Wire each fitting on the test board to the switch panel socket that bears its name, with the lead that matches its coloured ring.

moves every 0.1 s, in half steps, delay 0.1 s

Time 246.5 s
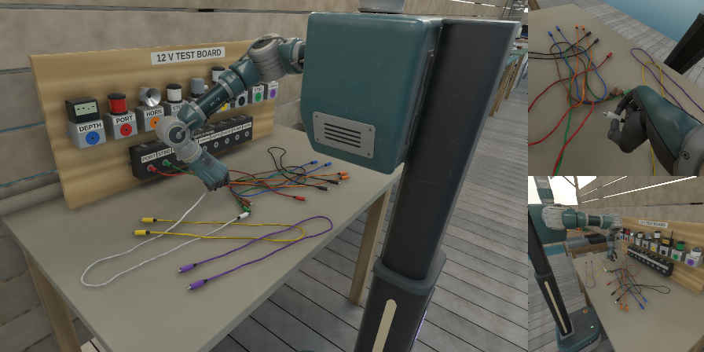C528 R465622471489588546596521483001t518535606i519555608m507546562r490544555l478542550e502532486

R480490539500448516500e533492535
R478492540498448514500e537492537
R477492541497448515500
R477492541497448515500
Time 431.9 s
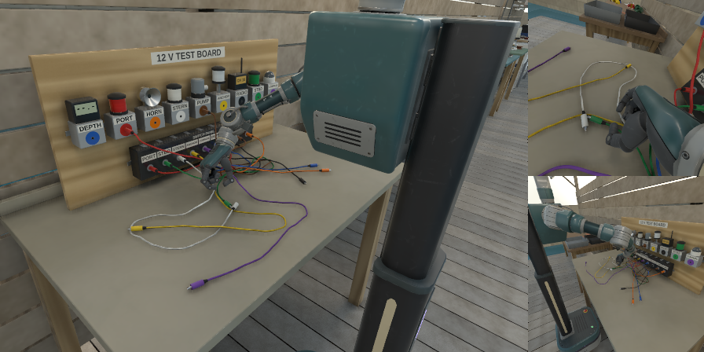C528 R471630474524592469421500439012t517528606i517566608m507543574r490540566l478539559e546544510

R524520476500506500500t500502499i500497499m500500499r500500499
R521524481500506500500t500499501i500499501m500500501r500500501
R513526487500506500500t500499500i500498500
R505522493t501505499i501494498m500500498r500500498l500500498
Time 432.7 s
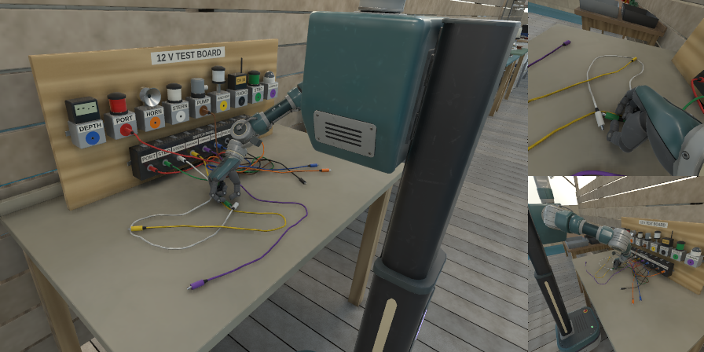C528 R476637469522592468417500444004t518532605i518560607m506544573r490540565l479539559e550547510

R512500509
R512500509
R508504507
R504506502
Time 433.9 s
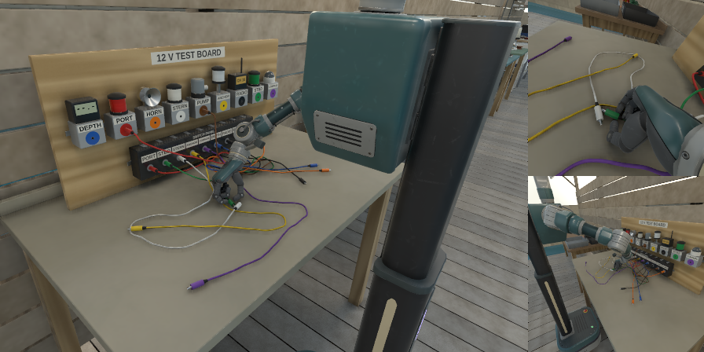C528 R479640471522592468417500444007t518531606i518563608m506543575r490540566l479539560e552548510

Ri499503500
Rt500499499i500497499m500500499
Rt500503497i501491497m500500497r500500497l500500498
Rt501507495i502488494
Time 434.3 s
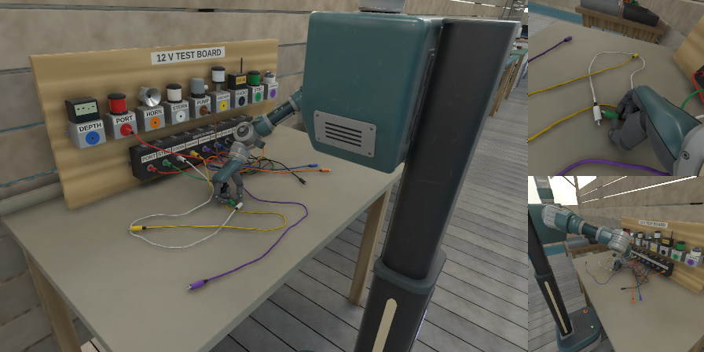C528 R479640471522592468417500444002t518536606i518561608m506543574r490540566l479539560e552548510

Rt501509495i502489495m500500497r500500497l501500497
Rm500500497r500500497
Rm500500497r500500497l501501498
Rt501510495i502489494m500500497r500500497l500500498
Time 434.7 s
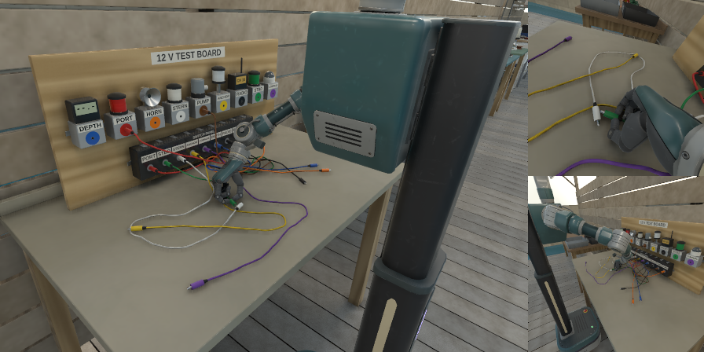C528 R479640471522592468417500444000t518535606i518557608m507543570r490540562l479539557e552548510

Rm500500497r500500497l500500498
hold
Rm500500497r500501497l500501498
hold
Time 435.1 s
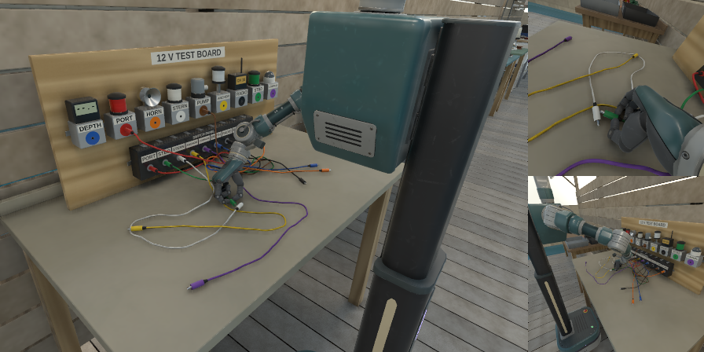C528 R479640471522592468417500444000t518535606i518557608m507543566r490540559l479540554e552548510

hold
Rt501509496i502490495r500501500l500500499
Rt500504498i501496497m500500504r500499502l500500502
Rt500498500i500503499m500500508r500499506l501499506
Rt499496501i499505500m500500509
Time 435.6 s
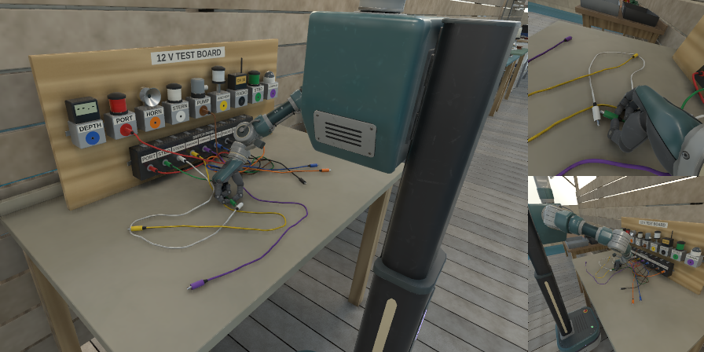C528 R479640471522592468417500444000t518535606i518557608m507543567r490540559l478540554e552548510

Ri499505500m500500505l500500503
Rr500500502l500500502
R503500495t500499500i500501500m499501501r500500502
R507500489r500500502
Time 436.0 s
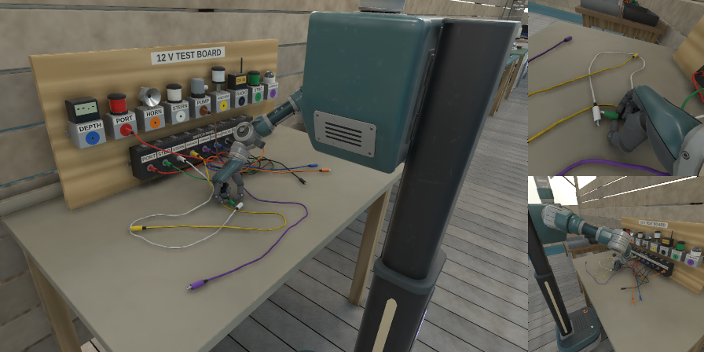C528 R479640471522592468417500444006t517531607i518563608m507543573r490540564l479540559e552548510

R506500488t500505499i500495500m500500501r500500502l500499501
hold
Rt500504500i501495500
Rt500499500i500499500
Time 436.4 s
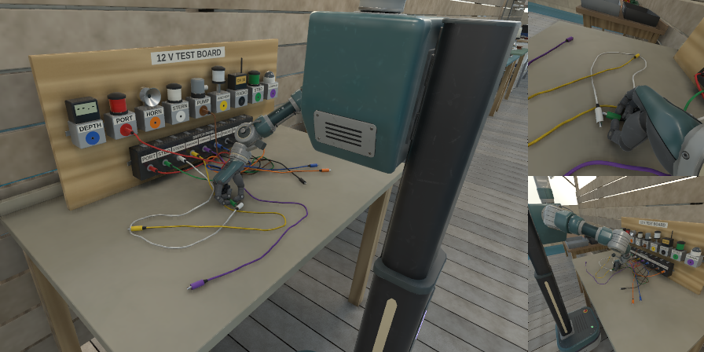C528 R480640470522592468417500444001t517535606i518560608m506543574r491540566l479539560e552548510

Rt501501498i501496498m500500499r500501499l500500499
Rt501506496i502492496m500500497r500500497l501500497
Rt501510495i502489494
Rm500500497r500500497l501501497
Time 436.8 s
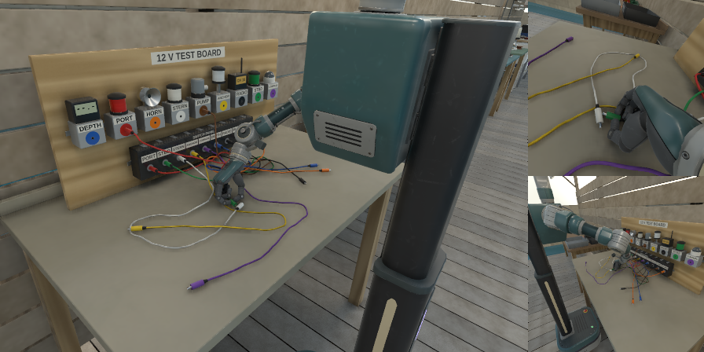C528 R480640470522592468417500444001t518535605i519558607m506543572r491540564l479539558e552548510

Rt501510495m500500497r500500497l501501497
Ri502490495m500500497
Rt500507497i501493497m500500497r499500497l500500498
Rt500504498i501495498m500500497l500500498
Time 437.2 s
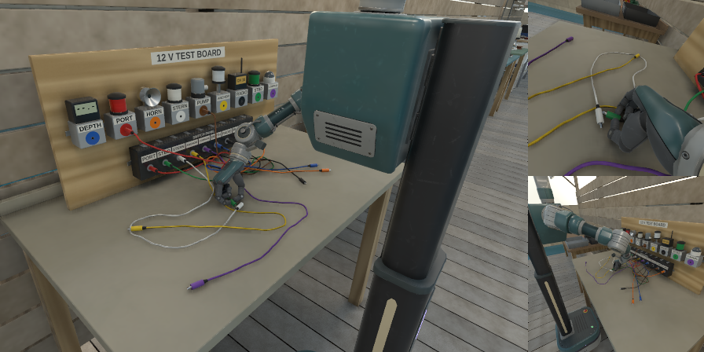C528 R480640470522592468417500444000t518535606i518557608m507543569r491540561l480540555e552548510

Rm500500497r500501497l500500498
Rt500505498m500500497l500501498
Rm500500497r500501498
R502496496t501509496i502491495m500501499r499502499
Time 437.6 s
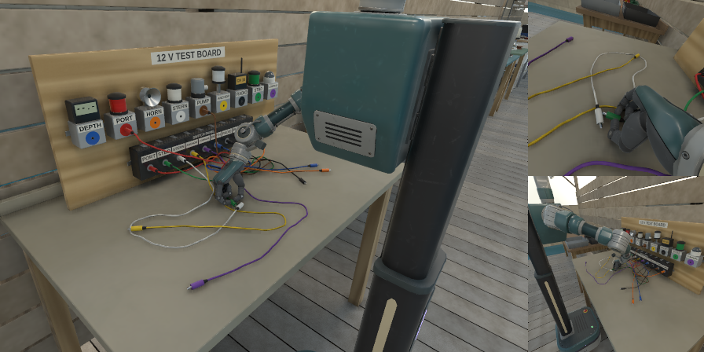C528 R480640470522592468417500444000t518535606i519557608m507543565r491541558l479540552e552548510

R502490496t502515492i503486491l500501500
R502474499t502517491i503484490m500501500
R500454500500498500500t502517490m500501499r500501499l500501499
R500434500502486499500t501515491i503485491
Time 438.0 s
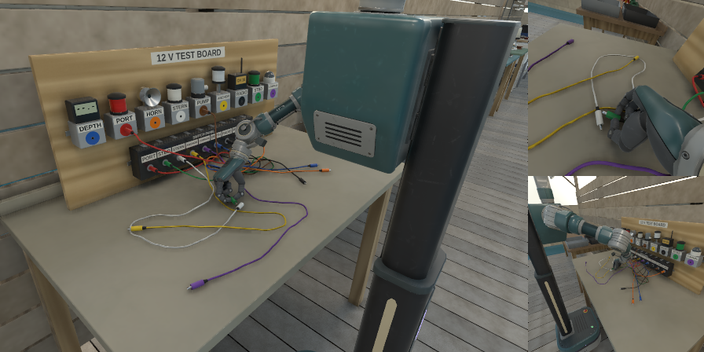C528 R480636470522592468417500444000t518536606i518557608m507545564r490542557l478541552e553547511

R502420499503468498500
R503420508506454495500t502518489i504483489
R509432518506448495500t502521486i504480486
R516448530506446495500t503524483i505478483
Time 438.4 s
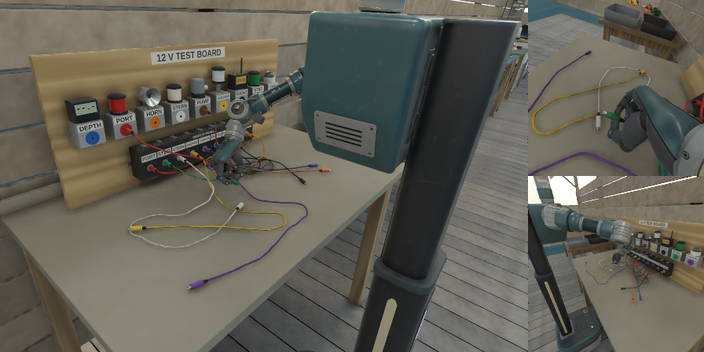C528 R481623471529592475430503429000t518536606i519557608m507545563r490543556l478542551e551538513

R521462540506446495500t503526480i506476480
R523470545509446495500t504529477i507474477m500500499
R526476549509446495500t504530476i507473476
R527478550509446498500
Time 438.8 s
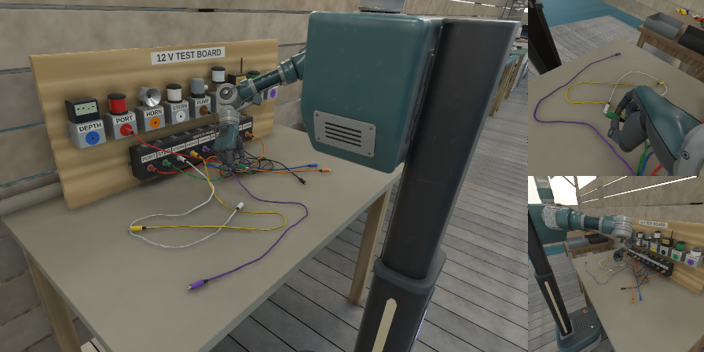C528 R485613482539592496467510406000t518536606i518557608m507545563r490543556l478542551e545533513

R527480550509446498500t504529476i507472475
R527480550510446500500e483474498
R528478552510446500500
R530478550508446501500t504527478i507472476
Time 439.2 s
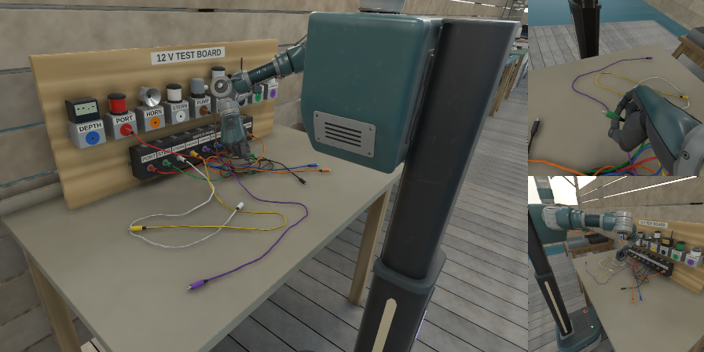C528 R491609494536592517506516401000t518537606i518558608m507545562r490543556l478542551e541528512

R531480549508446501500
R530480550510446503500
R530478550510448503500t503524482i506475480r500501499l500500499
R531478552508448504500t503522484i506476482
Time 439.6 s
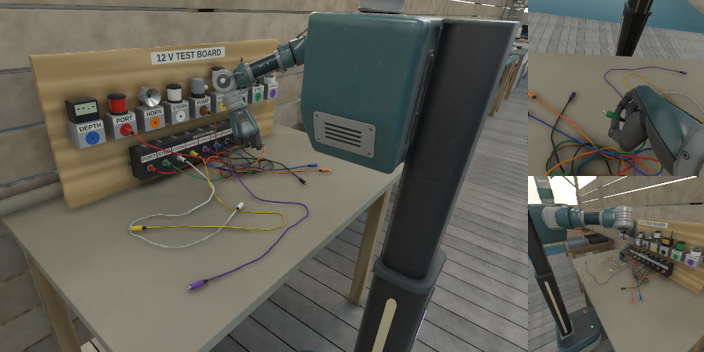C528 R496605507524591534543522412000t518537606i518558608m507545562r490543556l478542551e542523513

R532478554507446505500t502518488i505479486m500501499r500501498l500501499
R532478554507446505500t501514491i504483489
R532478554507448505500t501514491i504484489r499500500
R532478554508448507500m500499500l500499501e551472506
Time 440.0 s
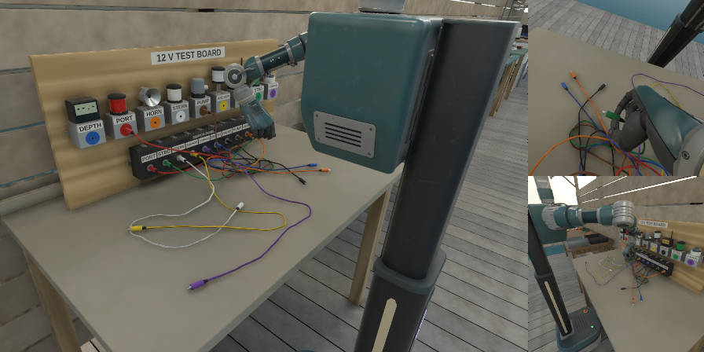C528 R502600519505590544572527436000t518536607i518558609m507546562r490544554l478543550e550518515

R532478554506446508500
R532478554503446508500
R532478556503448508500
R533478558503448508500
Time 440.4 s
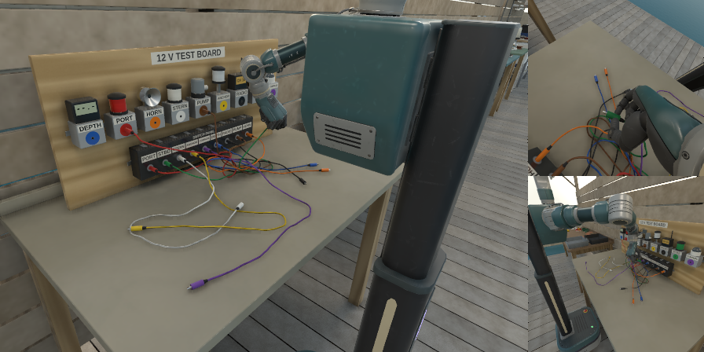C528 R508596531483588544589533469000t518536606i518557608m507545562r489544555l477542551e563513516

R530478558503446508500
R530478558501446507500
R532478556501446507500
R531478559501446507500
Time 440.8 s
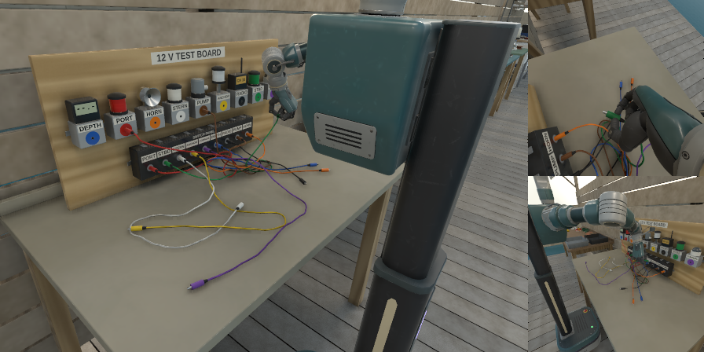C528 R513592544462586533592538505000t518536606i518557608m507545562r489544555l477542551e580512515

R528478562501446507500
R520480564499448508500
R508482565498446507500e536502487
R496486567498446507500e513496494
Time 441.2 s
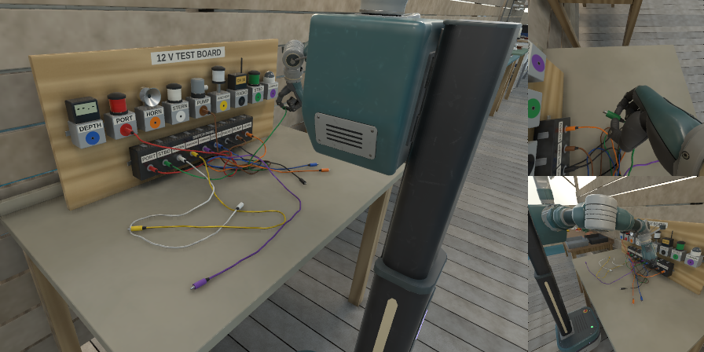C528 R517588557447584514581544539000t518536606i518557608m507545562r489544555l477542551e595515512

R482492565495446507500t501517489i504482487m500500501l501500500
R464498561497452505500t502520487i505479485
R447502559498462504500t503523484i506477482
R444506552498476501500t503526481i506475479
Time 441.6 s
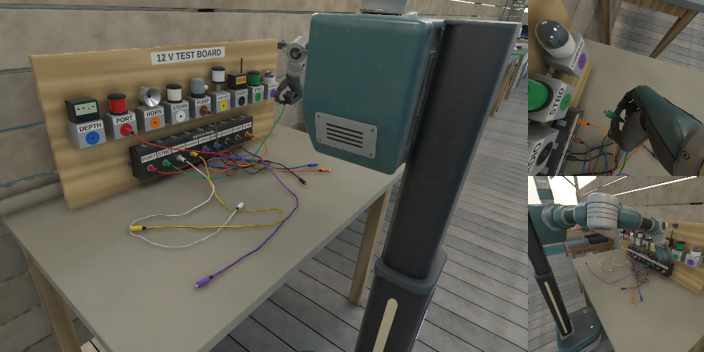C528 R512587570443582491560549563000t518536606i518557608m507545562r489544555l478542550e593514512

R451504538t504528478i507473476
R470502521501498502500t504529477i507473475
R489500506501500502500t504527478i507473476
Rt503524482i506476480m500500499
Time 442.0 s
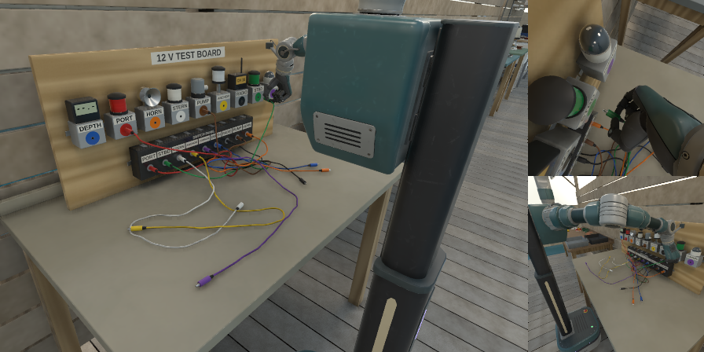C528 R503588577443581486555550567000t519537606i518557608m507545563r489544555l478542550e580514516

Ri506475479
R499498496t503527478i507473476
Rt503528477i507472475m500500501
hold
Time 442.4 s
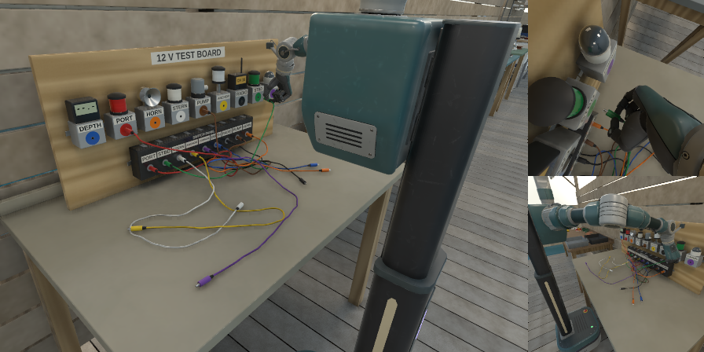C528 R503588577443581486555550567000t519537606i518557608m507545562r489544555l478542550e580514516

R500496497
Ri507472474
hold
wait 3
R495502497500498500500
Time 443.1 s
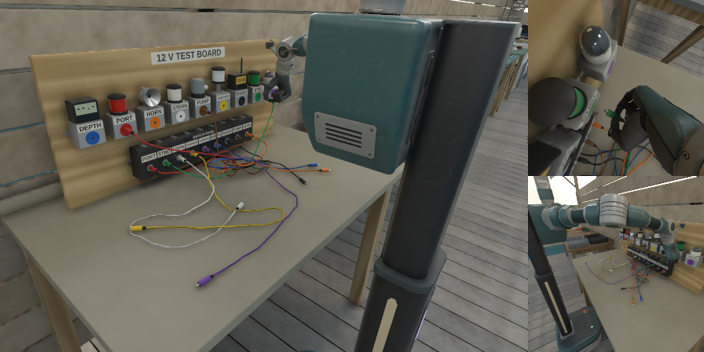C528 R503588578443581487555550567000t519538606i518558608m507545563r489544555l478542550e579514516

R489504499501496502500
R486506501501494502500
R487504503501494502500
R488502504501494502500
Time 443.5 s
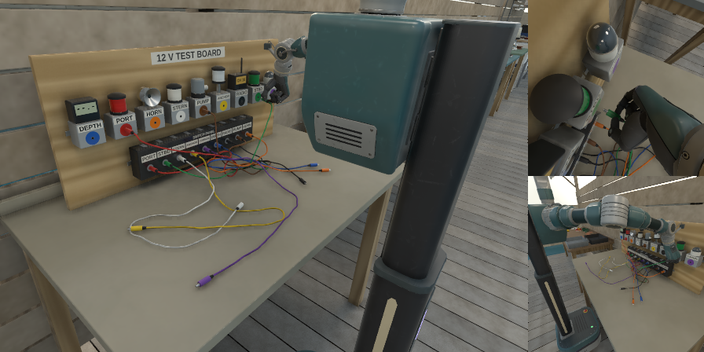C528 R501589578443581485553550569000t519538606i518558608m507545563r489544555l478542550e578514516

R491498505
R492496503
R494496502
R496496501
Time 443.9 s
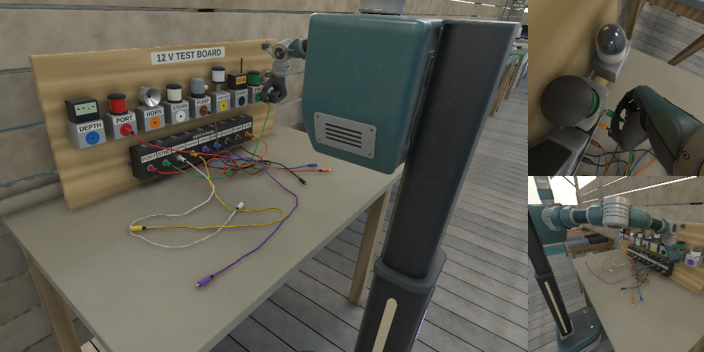C528 R498589580443580484551550570000t519538606i518558608m507545563r489544555l478542550e575515516

R497496500
R498494501501502502500
R498494501502504503500
R500492503504506505500
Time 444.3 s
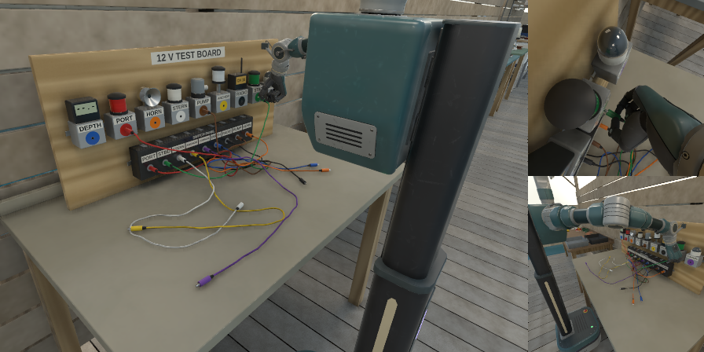C528 R498589580442580485551550570000t518538606i518558608m507545563r489544555l478542550e574515516

R500490503504506505500
R500490503
hold
hold
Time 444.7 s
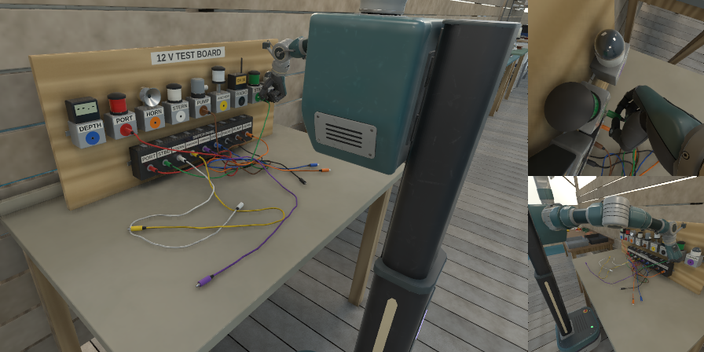C528 R498589581440579488552550569000t517538606i518559608m507545563r489544555l478542550e575515516

hold
hold
hold
hold
R499490498500506497500
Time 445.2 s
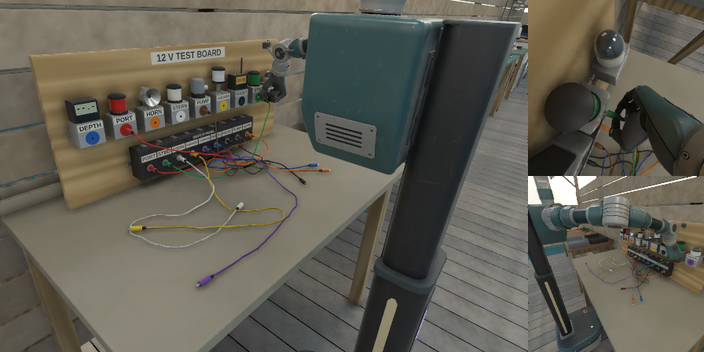C528 R498589581440579488552550569000t517538606i518559608m507545563r489544555l478542550e575515516

R497486500499510496500
R493486501
R490488503
R487490503
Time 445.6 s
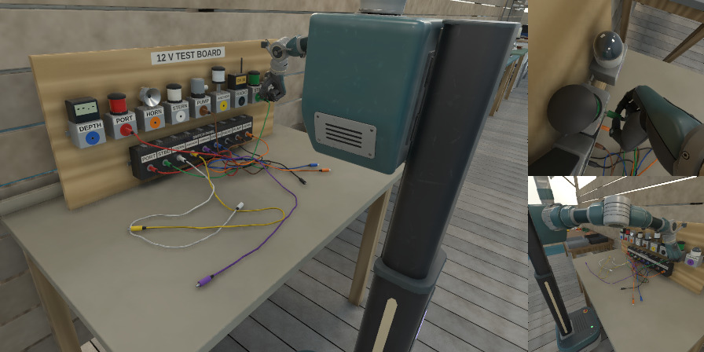C528 R498588581442581490557549566000t517538606i518559608m507545563r489544555l478542550e573514516

R484488505t506526479i508470473
R481488505
R478486505
R477486506
